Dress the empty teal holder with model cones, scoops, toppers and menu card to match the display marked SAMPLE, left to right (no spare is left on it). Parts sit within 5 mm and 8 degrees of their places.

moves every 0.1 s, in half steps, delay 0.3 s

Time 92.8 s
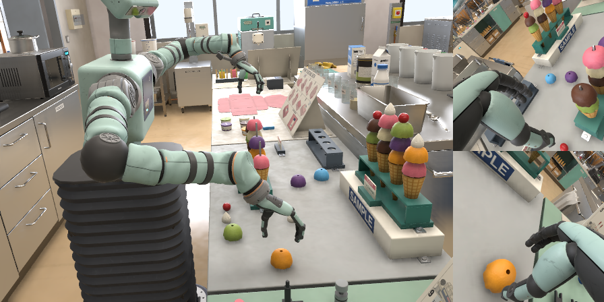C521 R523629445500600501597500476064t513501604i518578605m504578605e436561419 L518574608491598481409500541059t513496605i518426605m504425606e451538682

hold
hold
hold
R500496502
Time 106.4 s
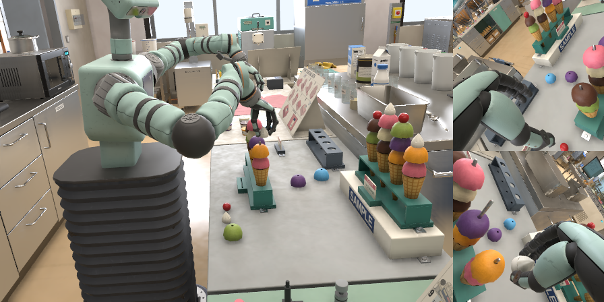C521 R522586519500600500586500551021t513521604i518554605m503555605e477560439 L518574609491598481409500541059t513496605i518426605m504425606e451538682

R490508514
R484518527
R486516525
R490510516
R495510507
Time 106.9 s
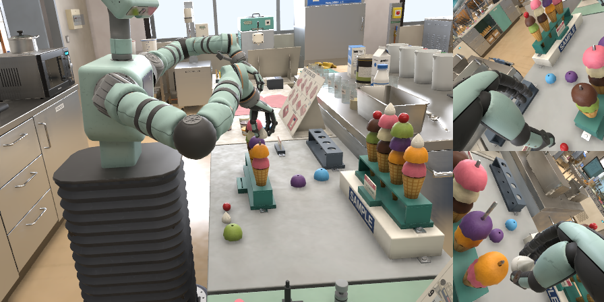C521 R520588521500600500586500551021t513521604i518554605m503555605e477561440 L518574609491598481409500541059t513496605i518426605m504425606e451538682

R496514501
R496516499
R498516498
R498508500
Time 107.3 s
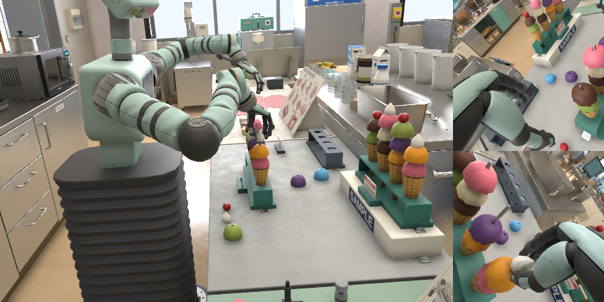C521 R519592524500600500586500551021t513521604i518554605m503555605e479563442 L518574609491598481409500541059t513496605i518426605m504425606e451538682

hold
hold
R498498498
Rt501510498i500493498 L498490498t500503500i500497500m500497500
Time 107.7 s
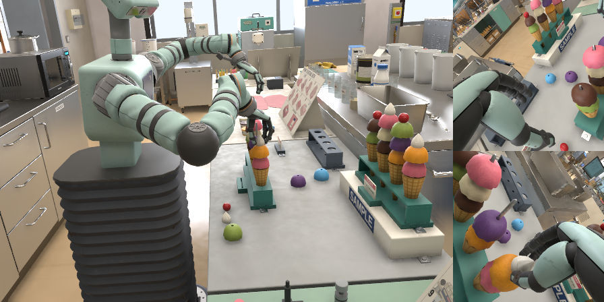C521 R519595524500600500586500551021t513521604i518554605m503555605e478565442 L518574609491598481409500541059t513496605i518426605m504425606e451538682

R498498498500504500500t500503499i500498499m500499499 L498456498
R498498498500508500500t500499500i500501500m500501500 L495424493
Rt500499500i500502500m500502500 L490422465498504500500
Rt500499500i500502500m500502500 L485440434496510501500
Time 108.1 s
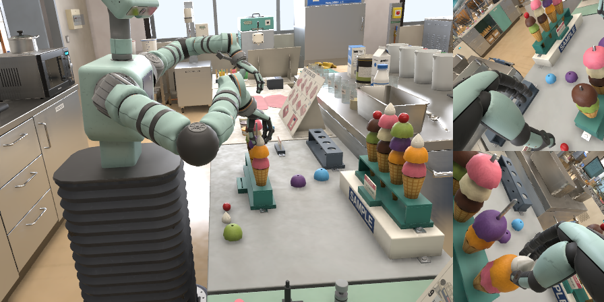C521 R519595524500600500586500551021t513521604i518554605m503555605e478566442 L518572609491598481409500541061t513498605i518424605m504424606e451537682

Rt500498500i500502500m500503500 L481478408496512501500
Rt500495500i500507500m500507500 L479510396496514503500
R500496500500498500500t500495500i500508500m500507500 L479522394496514503500
R498496500t500497500i500506500 L477524392496514501500
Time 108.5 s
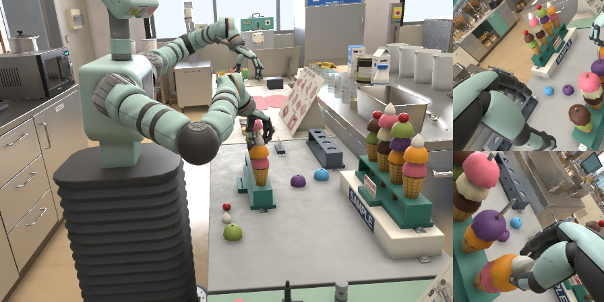C521 R519595524500600500588500548026t513519604i518557605m503557605e478565442 L516559599490598480411501546064t513499605i518423605m504422606e457534678

L477524392496514501500
R496490499 L477526394496514501500
R499460496m501500500 L477526394494514501500
R502428488 L477526394494514503500
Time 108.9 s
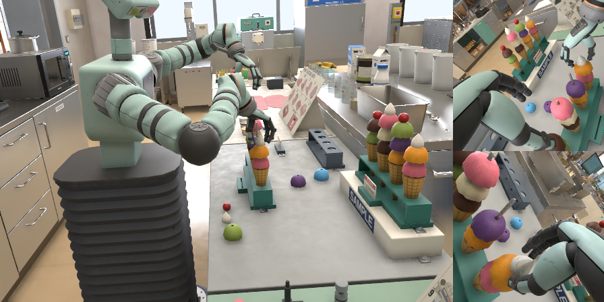C521 R519595524500600500587501549037t512514604i518564606m503564605e479565442 L512564575487597480416500555064t513499605i518423605m504422606e474537668

R512426462500498500500 L477526394496514503500
R524436433 L477526394496514503500e548534407
R530454412 L477526392494514501500
R533468404 L479526392494514501500
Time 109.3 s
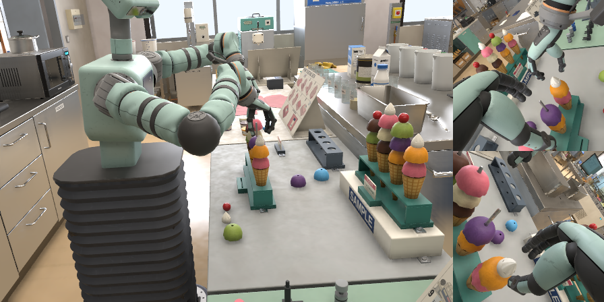C521 R520585522500600500587500549038t512514604i518564606m504564605e479559441 L508570552482596479423499563064t513499605i518423605m504422606e488541651

R535472401e450492464 L479526394496514503500
R535472403e459492474 L479526396494514503500
R533474405e466492479 L478526398494514501500
R535472405 L478526398494514501500
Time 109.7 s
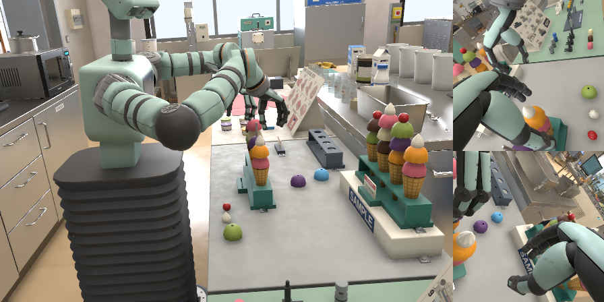C521 R528576502500600500587500550038t512514604i518564606m504564605e470552432 L503576528478595479430499572064t513499605i518423605m504422606e497547630

R535472405500498498500 L479526396496514503500
R535474403 L479528396496514503500
R533482404 L480538402494512501500
R530496412 L482552412494510501500
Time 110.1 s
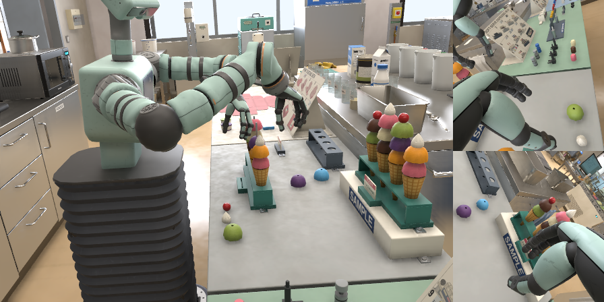C521 R536570481500600500587500550038t512514604i518564606m504564605e462550427 L499582505473594480439499579064t513499605i518423605m504422606e500552609

R519522442 L486572427496510503500e467540430
R508542474498500500500 L489588445496508501500e471522446
R501532496 L493598469e480512465
R498510502 L498606488e486514476
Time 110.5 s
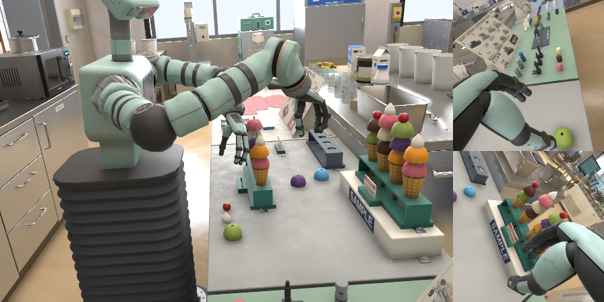C521 R544569460500600501586499551038t512514604i518564606m504564605e459549426 L495593483469593481447499585064t513499605i518423605m504422606e495558588

L502608498498500500500e484516478
L503602504e480528479
R498496502 L503580504e479536485
L500554502
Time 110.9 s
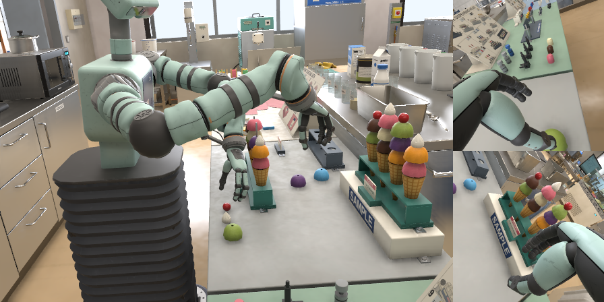C521 R544575458500600501586500551038t512514604i518564606m504564605e459552425 L494615477468593482449499586064t513499605i518423605m504422606e491562579

L498526502
hold
hold
L499496504
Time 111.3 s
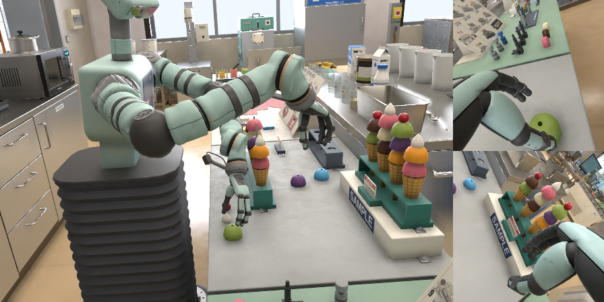C521 R545575458500600500586500551038t512514604i518564606m504564605e459552426 L494631476467593481449500586064t513499605i518423605m504422606e487568575

hold
hold
R497496505 L499496504
L497496507
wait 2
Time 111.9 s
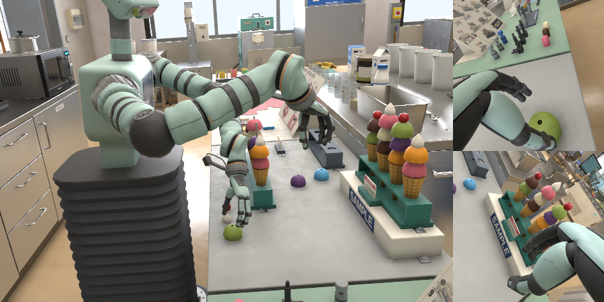C521 R545575458500600500586500551038t512514604i518564606m504564605e459552426 L494632477468593481449500586064t513499605i518423605m504422606e487569575

hold
L498522502t500496500i500505500m500504500
L498546500
L496550501i500505500m500505500
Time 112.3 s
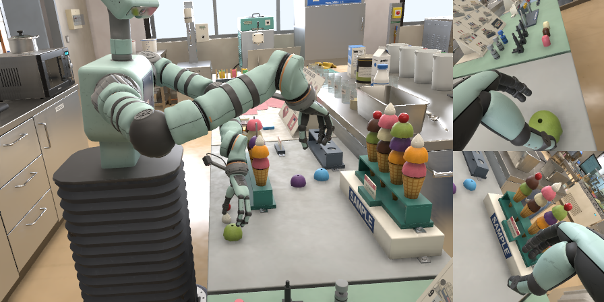C521 R545575459500600500586500551038t512514604i518564606m504564605e459552426 L494632477468593481449500586064t513499605i518423605m504422606e487569576

L496540503t500496500i500505500m500505500
L496522503i500505500m500505500
Lt499496500i500505500m500505500
Lt499496500i500505500m500505500
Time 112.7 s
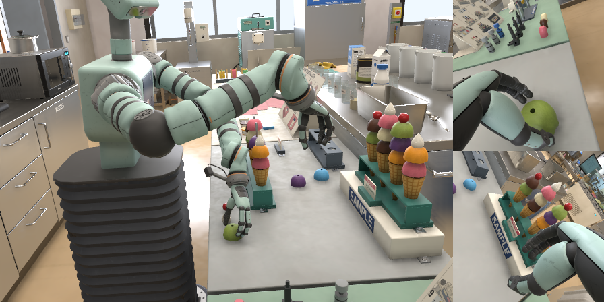C521 R545575459500600500586500551038t512514604i518564606m504564605e459552426 L494641477467593481449500586056t513496605i518428605m504427606e483575574

Li500505500m500506500
Lt500501500i500499500m500503500
Lt501495500i500502500m500501499
Lt501489499i500506499m500502499
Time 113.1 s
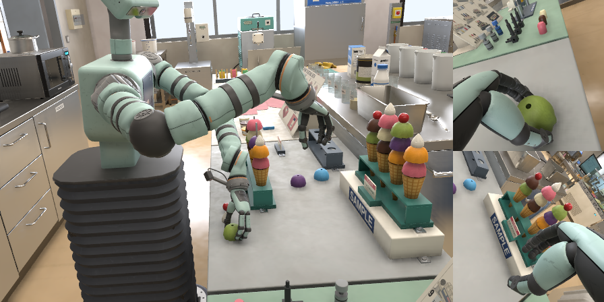C521 R545575459500600500586500551038t512514604i518564606m504564605e459552426 L494643477468593481449500586048t512493605i518433606m504432606e482577573

L499496504498500498500t501484499i499509499m500504499
Lt500486499
L496496503t500485499i499510499m500507499
hold
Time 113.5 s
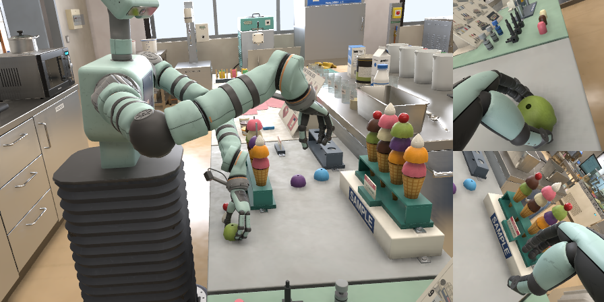C521 R545575459500600500586500551038t512514604i518564606m504564605e459552426 L494643477468593481449500586046t513492605i518434605m504433605e482577573

L496488503
L496448503
L498406502
L497388505e537424514
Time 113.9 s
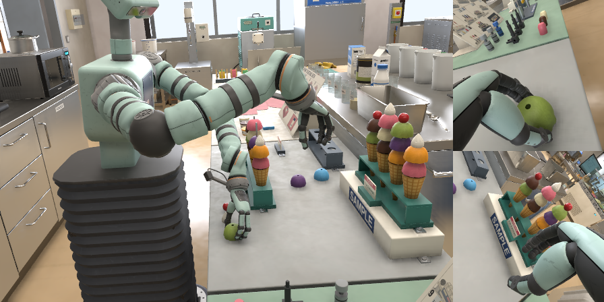C521 R545575459500600500586500551038t512514604i518564606m504564605e459552426 L494643477468593480449501586045t513492605i518435606m503434606e482577573

L497384505e532420511
L496382503e524422508
L494382503e517412503
L496382503e511412502
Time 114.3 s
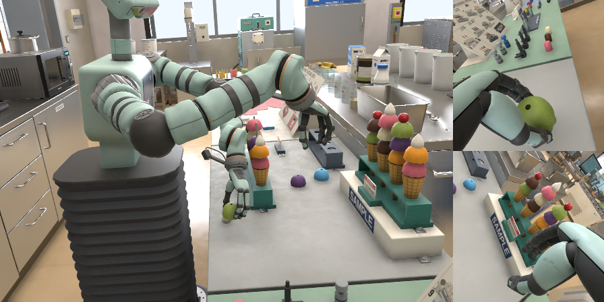C521 R545575459500600500586500551038t512514604i518564606m504564605e459552426 L495624477469593480449501586045t512492605i518435606m503434606e488566577

L497384505
L500386512500500502500
L506390523
L518402546
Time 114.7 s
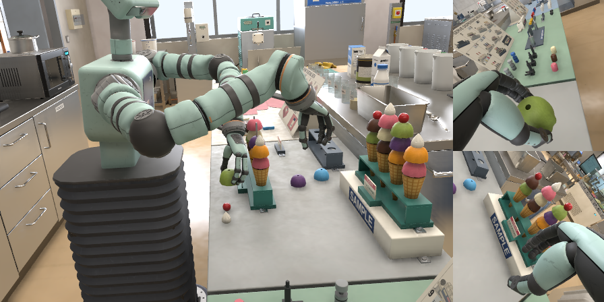C521 R545575459500600500586500551038t512514604i518564606m504564605e459552426 L494599477469593480449501586045t512492605i518435606m503434606e493546579

L527420569
L536446587
L542470599
L545486602
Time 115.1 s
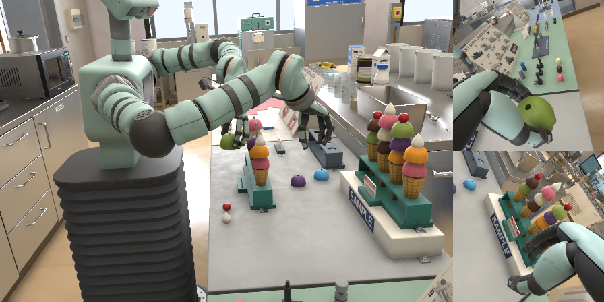C521 R544575459500600500586500551038t512514604i518564606m504564605e459552426 L497577484468593480449501586045t512492605i518435606m503434606e495533585

L547496604
L547500604
L545500606
L545500606
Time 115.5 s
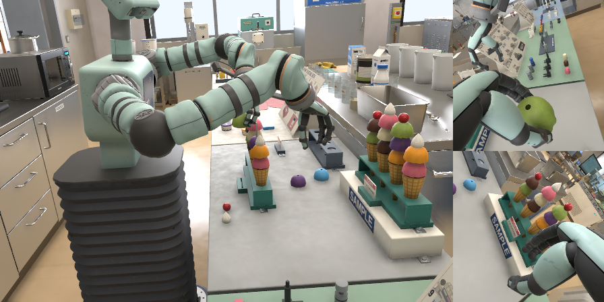C521 R545575459500600500586500551038t512514604i518564606m504564605e459552425 L507571505469593480449501586045t512492605i518435606m503434606e498531605

L545500606
L547500606
L545504600
L535520577
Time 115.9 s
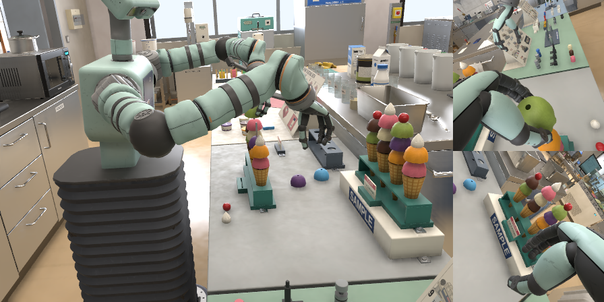C521 R545575459500600500586500551038t512514604i518564606m504564605e459552425 L517571528469593480449501586045t512492605i518435606m503434606e498535625

L522532551
L510522525
L502506510
hold
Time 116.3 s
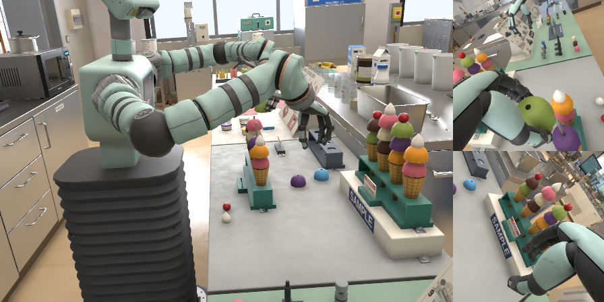C521 R545575459500600500586500551038t512514604i518564606m504564605e459552425 L525575546468593480449501586045t512492605i518435606m503434606e494540640

hold
L476510488
L455518473
L460514476
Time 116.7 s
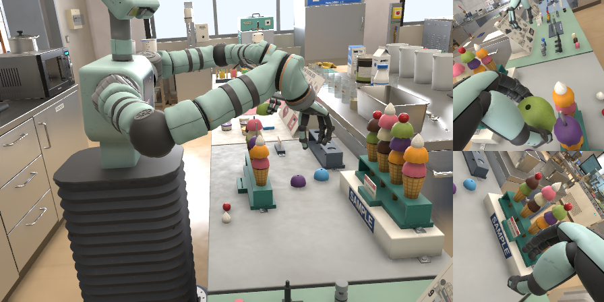C521 R545575459500600500586500551038t512514604i518564606m504564605e459552425 L526577548468593480449501586045t512492605i518435606m503434606e494543642

L475510486
L487510494
L494516501
L496534503
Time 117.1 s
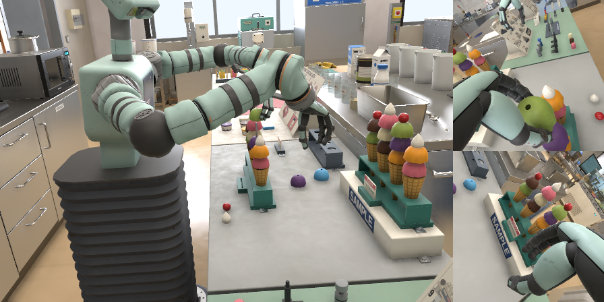C521 R545575459500600500586500551038t512514604i518564606m504564605e459552425 L519580544468593481449501586045t512492605i518435606m503434606e494543641

L498550502
L498550502
L498538502
L496518503t499485498m500505499
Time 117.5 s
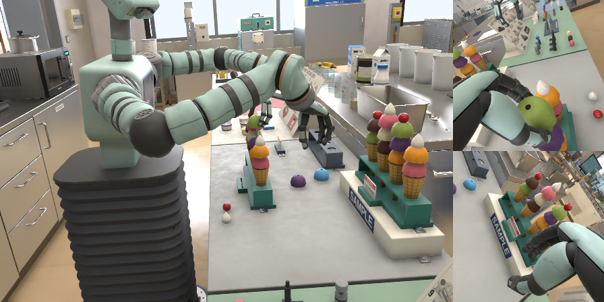C521 R545575459500600500586500551038t512514604i518564606m504564605e459552425 L518587543468593480449501586045t512492605i518435606m503434606e494546640

L496504503
hold
hold
R473520531500486500500t500498500i500502500m500502500 L498498502500504500500t500489499i500507499m501504499
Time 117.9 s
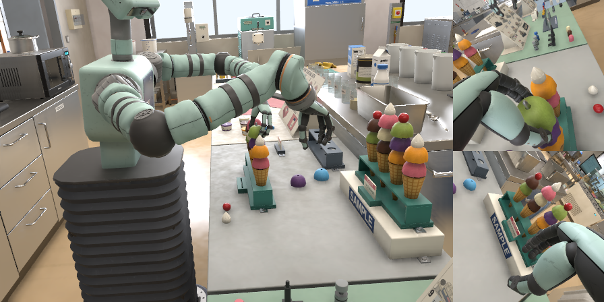C521 R545575459500600500586500551038t512514604i518564606m504564605e459552425 L518594543468593480449501586045t512492605i518435606m503434606e494551640

R447546559500470500500 L498498502500508500500t500496500i500502500m500501500
R436554567500466500500 Lt500501500i500499500m500499500
R436554567500466500500e481536497 Lt500501500i500499500m500499500
R436554567500464500500 Lt500502500i500498500m500498500
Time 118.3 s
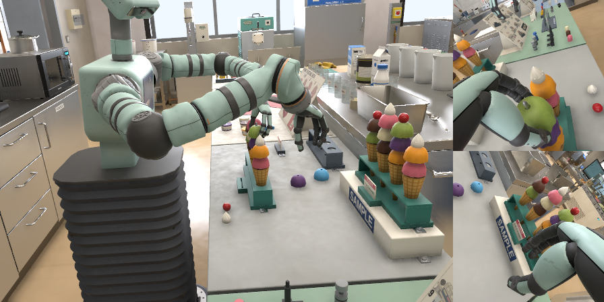C521 R541578463500600500582500557039t512513604i518565606m504565605e457553425 L519594543468593481451500587046t512492604i518435606m503434606e494551640

R436554569500464500500 Lt500502500i500498500m500497500
R436554567500464502500 Lt500505500i500493500m500493500
R436556567500464502500 L498490500500498500500t501503500i500493500
R436554569500464500500 L498458500t501500500
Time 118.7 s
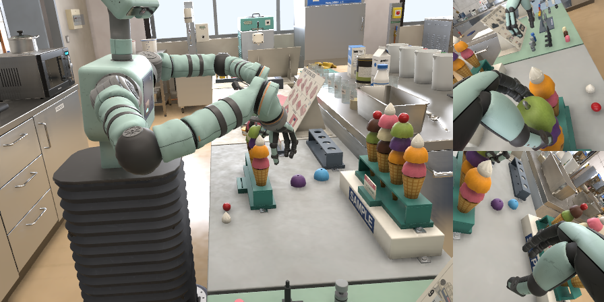C521 R527591477501600500565500576041t512512604i518566606m504566605e452560423 L518594543467593482452500588050t512495604i518433606m503432606e494552640

R436554567500466500500 L498424502
R436554567502466502500 L497404509500502498500
R438554567502466502500 L499404520502504498500
R438554567500464500500e506558525 L504434552503510493500
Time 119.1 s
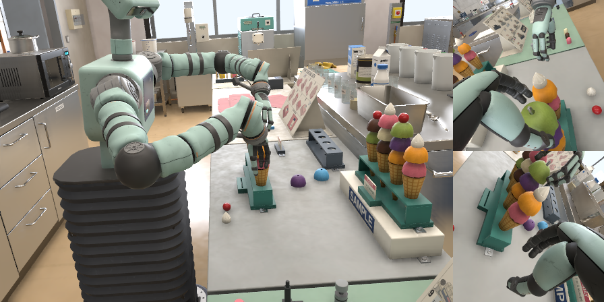C521 R513604491501600499542500591041t512512604i518566606m504566605e449568424 L519588543467593481451500587059t512497604i518426606m503426606e494550640

R438556567500464500500 L509472582504516489500
R443560564500468500500 L509508596506518487500
R450564555500474500500 L510530598506520487500
R465562536500482502500 L509538596506522487500
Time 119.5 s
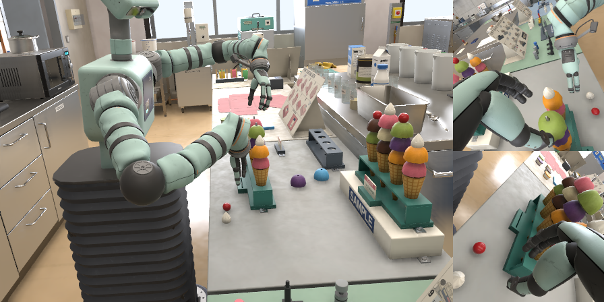C521 R500617505501600500517500599041t512512604i518566606m504566605e450579428 L519572551471594485456501590058t513496604i518425606m503425606e493540643

R482554517500492500500 L509540596506520487500e466520550
R493530505500498500500 L509540596506520487500
R496508501 L509540594506520487500
L509540594504520487500
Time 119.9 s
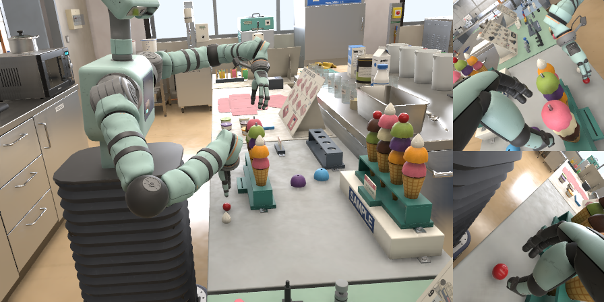C521 R491631515500600500500500600041t512512604i518566606m504566605e449590434 L522578572479597492470501595058t513496604i518425606m503425606e486544656

L509542596504520485500
L509546592504518485500
L508554586504518487500
L508568572502514489500
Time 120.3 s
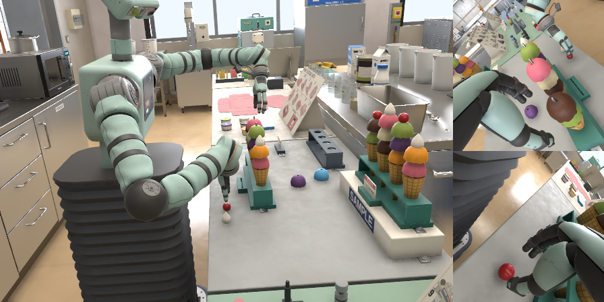C521 R490634515500600500499500600041t512512604i518566606m504566605e448593436 L524588593488599497484501599058t513496604i518425606m503425606e477548666

L505580558503512491500
L502590538501508494500
L501596520501504496500
L499598508
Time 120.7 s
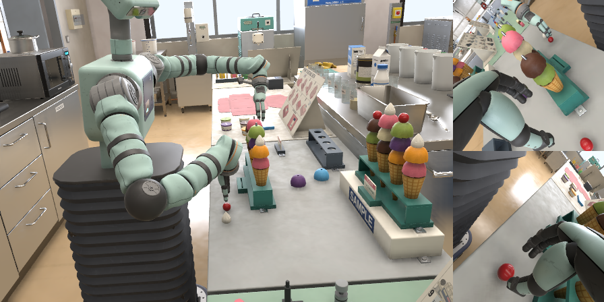C521 R490634516500600500499500600041t512512604i518566606m504566605e448593436 L527602610498600499496501600058t513496604i518425606m503425606e469555672

L498594502e500544486
L498574498
L496550499
L496526499
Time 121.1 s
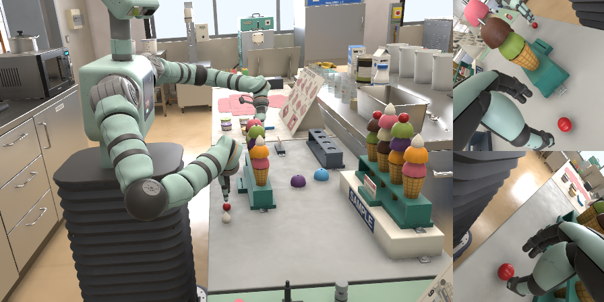C521 R490634516500600500499500600041t512512604i518566606m504566605e448593436 L527624615499600500500500600058t513496604i518425606m503425606e467566671

hold
hold
hold
hold
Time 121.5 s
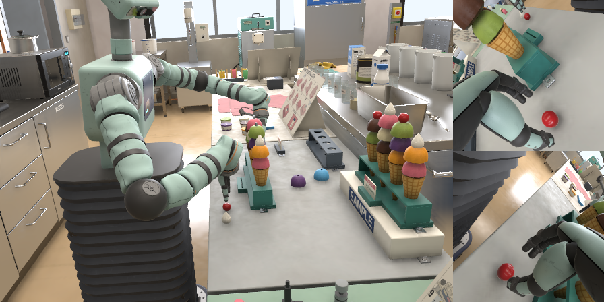C521 R490634516500600500499500600041t512512604i518566606m504566605e448593436 L527634615500600500500500600058t513496604i518425606m503425606e467572669

hold
R500498498 L500496498
R499498496
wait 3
R498520500t500506500i500495500m500495500
